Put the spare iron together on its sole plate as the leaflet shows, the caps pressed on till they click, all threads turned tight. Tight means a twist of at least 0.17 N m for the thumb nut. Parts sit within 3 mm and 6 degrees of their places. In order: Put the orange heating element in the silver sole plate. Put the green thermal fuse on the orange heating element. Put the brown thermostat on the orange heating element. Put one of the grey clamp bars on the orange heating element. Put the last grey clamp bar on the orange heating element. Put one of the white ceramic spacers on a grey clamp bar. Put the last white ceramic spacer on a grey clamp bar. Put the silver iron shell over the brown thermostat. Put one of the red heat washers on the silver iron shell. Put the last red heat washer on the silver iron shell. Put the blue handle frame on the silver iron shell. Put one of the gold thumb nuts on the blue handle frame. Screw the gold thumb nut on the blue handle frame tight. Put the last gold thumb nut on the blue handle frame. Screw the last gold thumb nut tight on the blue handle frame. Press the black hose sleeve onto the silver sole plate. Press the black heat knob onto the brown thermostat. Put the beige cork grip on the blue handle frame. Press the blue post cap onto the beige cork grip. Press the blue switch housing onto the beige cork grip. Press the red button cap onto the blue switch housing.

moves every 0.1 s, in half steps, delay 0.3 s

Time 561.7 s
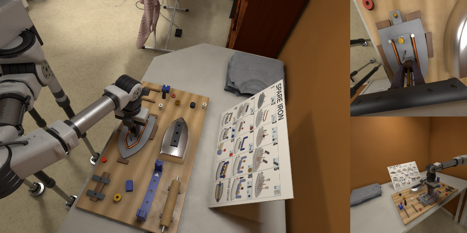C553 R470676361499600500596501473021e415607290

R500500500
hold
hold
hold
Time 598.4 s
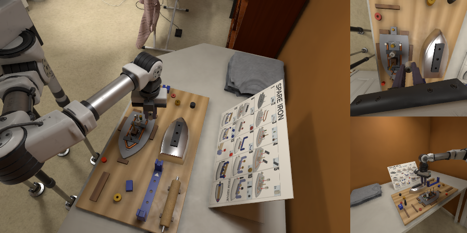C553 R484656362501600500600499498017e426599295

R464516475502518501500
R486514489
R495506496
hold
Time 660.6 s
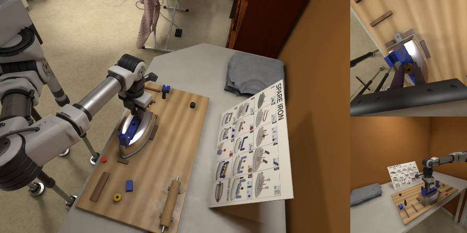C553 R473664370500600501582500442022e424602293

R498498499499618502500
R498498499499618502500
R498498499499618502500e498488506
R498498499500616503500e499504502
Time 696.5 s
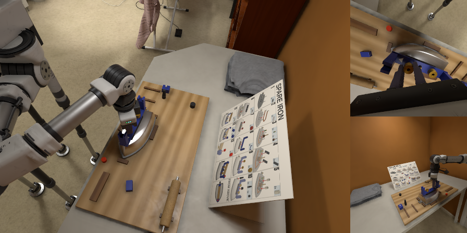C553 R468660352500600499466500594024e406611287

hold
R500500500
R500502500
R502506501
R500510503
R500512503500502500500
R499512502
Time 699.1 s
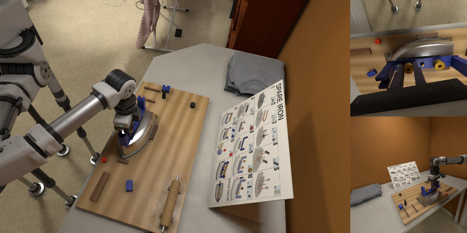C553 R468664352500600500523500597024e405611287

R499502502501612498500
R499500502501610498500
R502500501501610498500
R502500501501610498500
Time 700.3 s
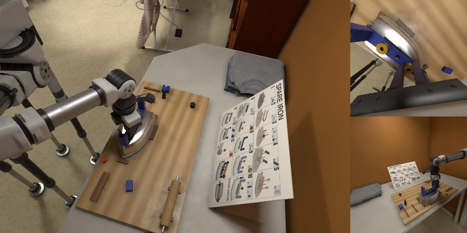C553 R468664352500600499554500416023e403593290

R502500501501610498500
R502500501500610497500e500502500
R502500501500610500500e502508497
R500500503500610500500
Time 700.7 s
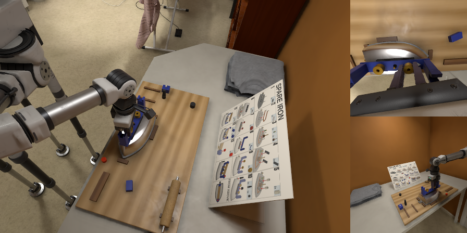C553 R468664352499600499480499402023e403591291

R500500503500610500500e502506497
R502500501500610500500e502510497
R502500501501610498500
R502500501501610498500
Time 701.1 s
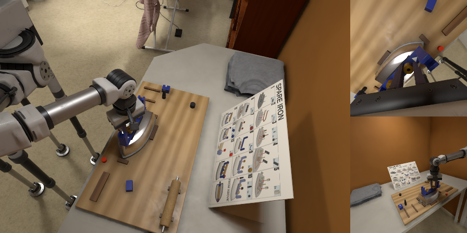C553 R468664352499600499417499444023e403590291

R502500501500604500500
R500500500500568500500
hold
hold
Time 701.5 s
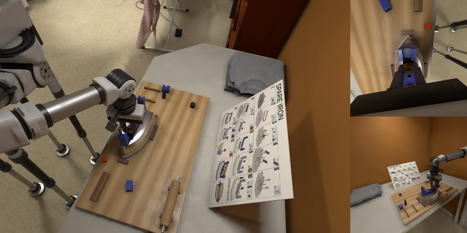C553 R468664352500600500402500518023e403588292

R500500500500500500500
R500500500500500500510
hold
hold
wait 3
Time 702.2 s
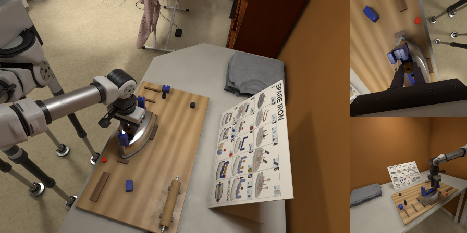C553 R468664352499600499407500537022e403585293

R500500500500492500500
R500500500500456500500
R500500500500414500500e502536487
R500500500500390500500
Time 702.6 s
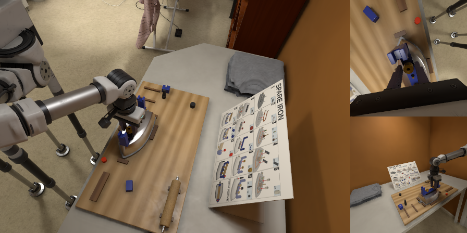C553 R468664352499600499407500537032e403585293

R500500500500386500500
R500500500499386502500
R500500500499386502500
R500502500500386500500
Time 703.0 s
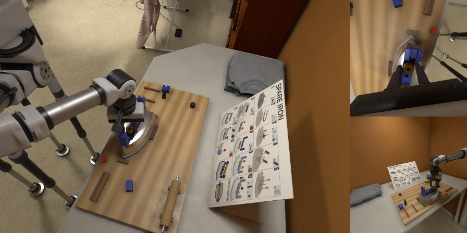C553 R468664352500600500402500479032e403591291

R498500499500386500500
R498500499500386500500e503538492
R500500500500386500500
R500502500500386500500
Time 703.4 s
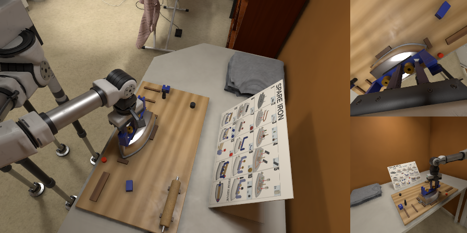C553 R468664352499600500448499415032e404597289

R500500500498386499500
R500500500500386500500
R500500500500386500500
R500500500500386500500
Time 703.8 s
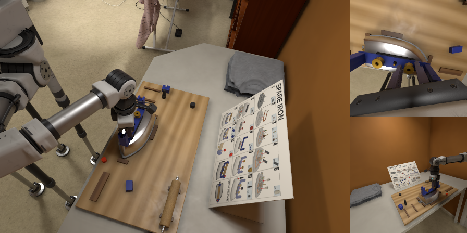C553 R468664352500600499525500403032e405604288

R500500500500384500500
R500500500499384502500e508528499
R500500500500386500500
R500500500500386500500
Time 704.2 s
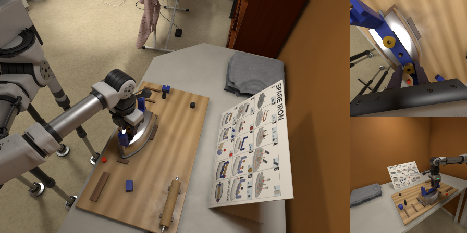C553 R468664352500600500587500451032e405609287

R500500500500386500500
R500500500498386499500
R500500500500386500500
R500500500499386502500
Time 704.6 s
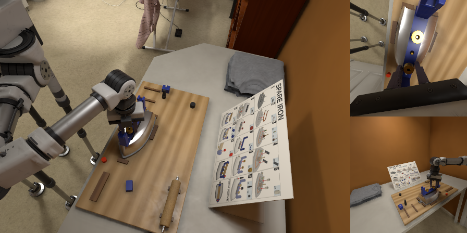C553 R468664352500600500596500529032e406614287

R500500500499386502500e498482499
R500500500500384500500
R498500499500384500500
R500500500500386500500
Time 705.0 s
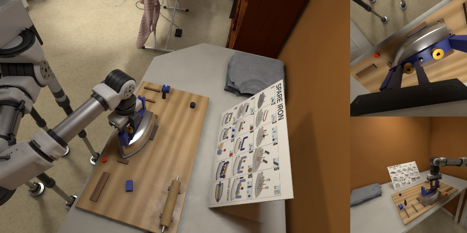C553 R468664352499600500545500589032e406618287

R500502500498394499500
R500500500500430500500
hold
hold
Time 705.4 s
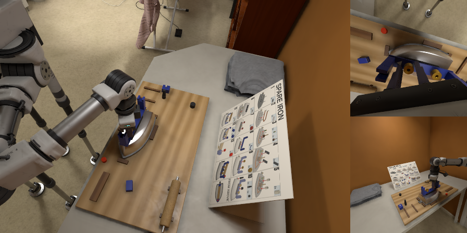C553 R468664352499600500467500594032e406618287

R500500500498500499482
hold
R500500500500500500500
hold
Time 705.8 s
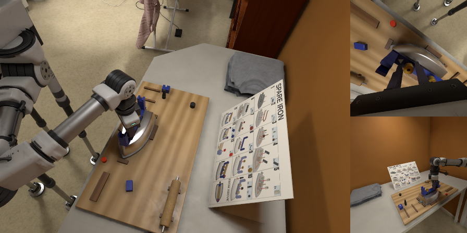C553 R468664352499600500448500585032e407619287

R500500500500508500500
R500500500500546500500
R500500500500588500500
R500500500500610500500
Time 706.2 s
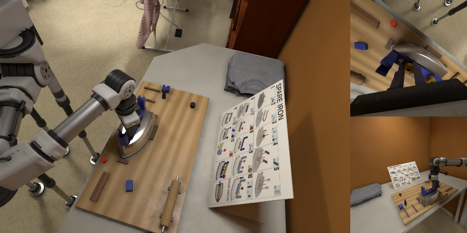C553 R468664352500600500448500585023e407619287

R502500501500616500490
R502500501501616498500
R502500501501616498500
R500500500501616498500
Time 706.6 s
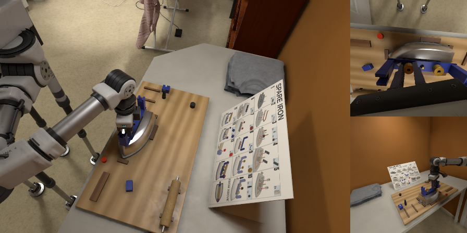C553 R468664352500600500505500600022e406616287

R500500500501616498500
R500500500501616498500
R500500500501616498500
R500500500501616498500
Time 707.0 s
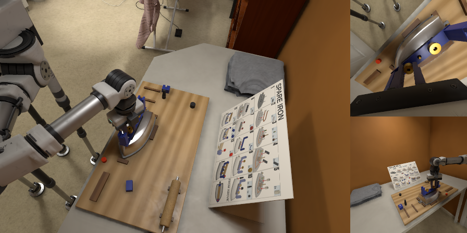C553 R468664352500600499577501564022e406611287

R500500500501616498500e495478504
R500500500500616497500
R500500500500616497500
R500500500500616497500
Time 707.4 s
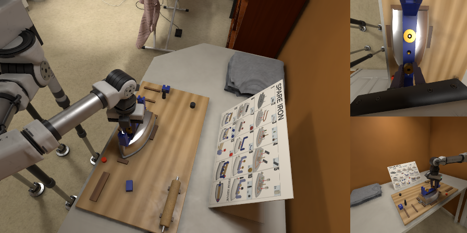C553 R468664352499600500599501488022e405605288

R500500500500616497500
R500500500498616499500
R500500500500616500500e498474506
R499500502500616500500
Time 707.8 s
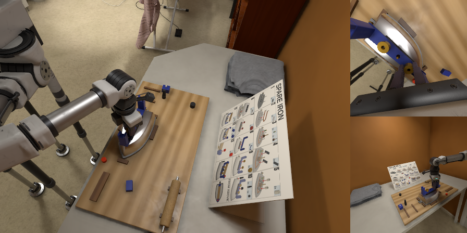C553 R468664352500600500559500420022e404600289

R499500502498616499500
R499500502500616500500e498472509
R499500502500616500500e500500500
R499498502500616500500e500502500
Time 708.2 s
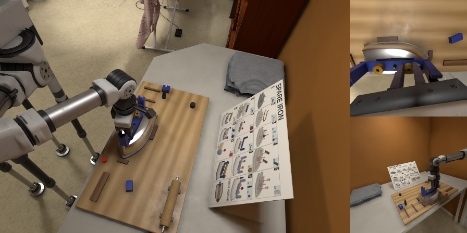C553 R468664352499600499482499402022e404594290

R500498503500616500500e502496501
R500498503500616500500e501504498
R500498503500616500500e501502498
R500498503500616500500
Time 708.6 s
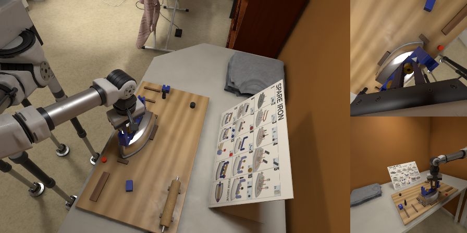C553 R468664352499600499416499446022e403591291

R500498503500608500500
R500498503500572500500
hold
hold
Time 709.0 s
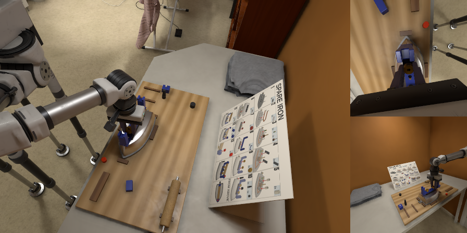C553 R468664352499600500403499524022e403590291

hold
R500500500500500500500
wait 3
R500500500500498500510
hold
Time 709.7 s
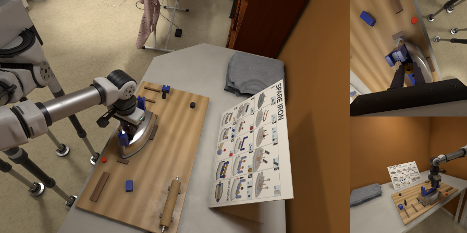C553 R468664352499600500411499545022e403587293

R500500500500500500500
hold
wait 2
R500500500500482500500
R502498501498440499500
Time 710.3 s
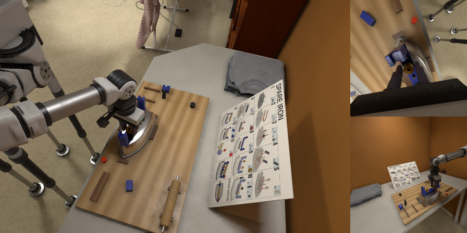C553 R468664352499600500411499545032e403587292

R500498503498404499500
R500500503500388500500
R500500500500384500500
R501500498500384500500e504544488
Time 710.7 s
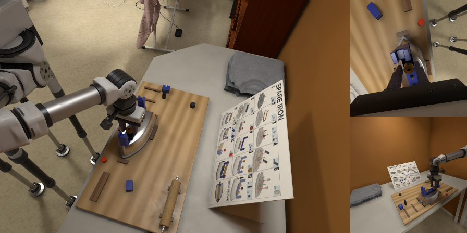C553 R468664352499600499402500520032e403588292

R500500500499384502500
R500502500499384502500
R500500500500384500500
R500500500500384500500
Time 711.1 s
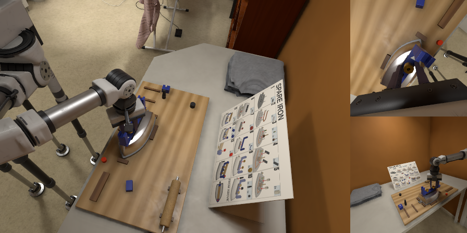C553 R468664352500600499418499443032e403595290

R498500499500384500500
R500500500500384500500
R500500500500384500500
R500500500500384500500e505534496
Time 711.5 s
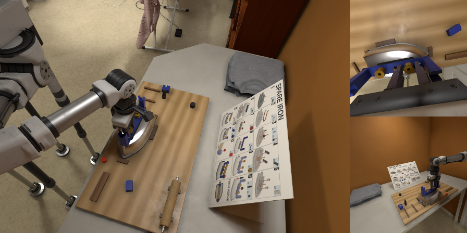C553 R468664352500600499486499401032e404602288

R500500500500384500500
R500500500500384500500
R500502500497384500500
R500500500498384499500
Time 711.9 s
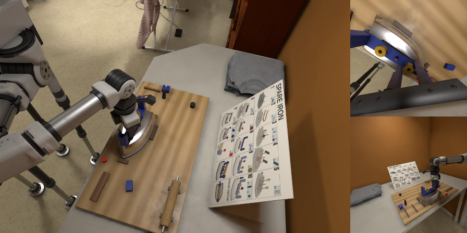C553 R468664352500600500563500422032e405608287

R500500500500384500500
R500500500500384500500
R500500500499384502500e507524500
R500500500499384502500
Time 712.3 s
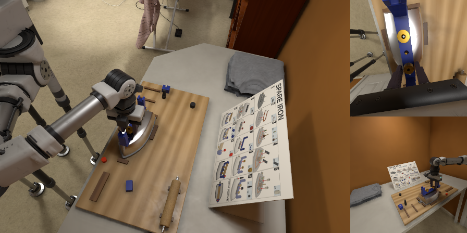C553 R468664352501600500600499493032e406612287

R500500500499384502500
R500500500500384500500e496484499
R500500500500384500500
R500500500500384500500
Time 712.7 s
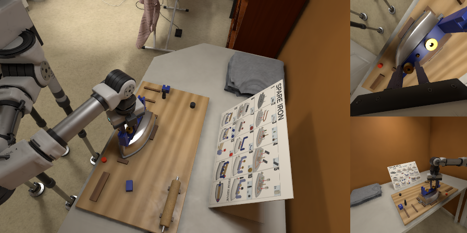C553 R468664352500600500574500568032e406617287

R500500500500384500500
R500500500500384500500
R500500500499400502500
R500500500500442500500
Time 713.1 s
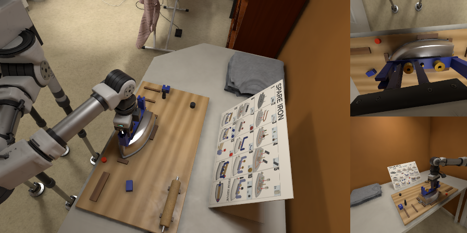C553 R468664352500600500501500600032e406617287

hold
R500500500500498500500
R500500500498500499482
hold
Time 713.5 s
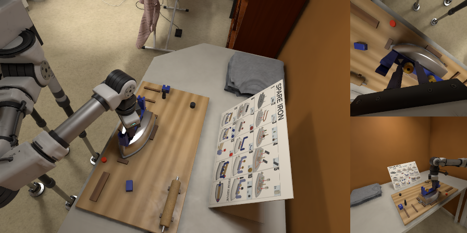C553 R468664352499600500447499585032e407620287

hold
hold
hold
hold
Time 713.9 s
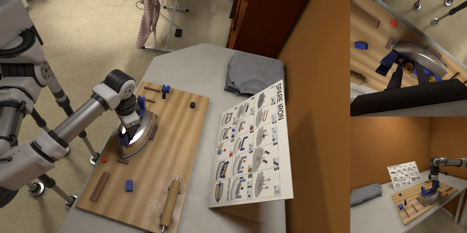C553 R468664352500600500447500585027e407620287

R500500500500518500500
R500500500502558501500
R500500500502596501500
R500500500500614500500
R500500500500616500500
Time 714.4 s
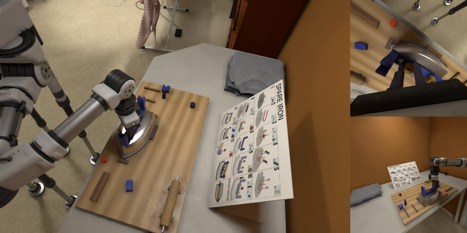C553 R468664352500600500451500587024e407620287

R500500500500616500500
R500500500500616500500
R500500500500616500500
R500500500501616498500
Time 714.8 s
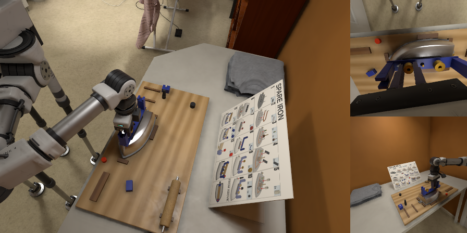C553 R468664352500600500521500598024e406615287

R500500500501616498500
R500500500501616498500
R500500500501616498500
R500500500501616498500e498482503
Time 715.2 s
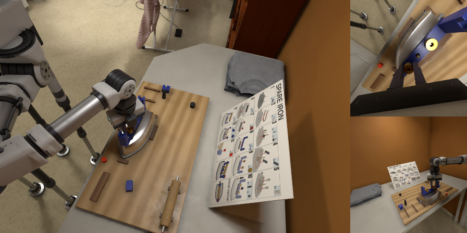C553 R468664352500600500586500551024e405610287

R500500500500616500500
R500500500500616500500
R500500500501616498500
R500500500501616498500
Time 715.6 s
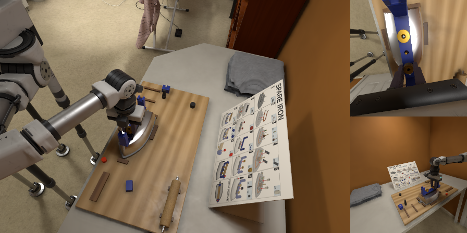C553 R468664352500600499596500473024e405605288

R500500500500616500500
R500498500500616500500
R500498500500616500500
R499498502500616500500
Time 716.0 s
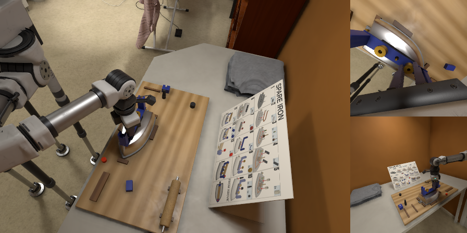C553 R468664352500600500546500411024e404600288

R499498502500616500500
R499498502500616500500e500494503
R499498502500616500500e501508498
R502498501500616500500
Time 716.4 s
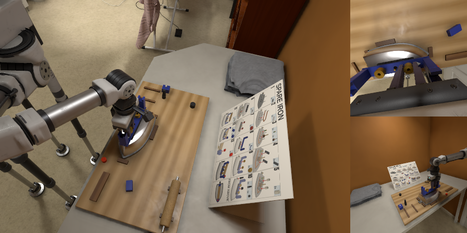C553 R468664352500600499466499406024e403592290

R502498501500616500500e501502498
R502498501500616500500e501508496
R500498500501616498500
R500498500501600498500
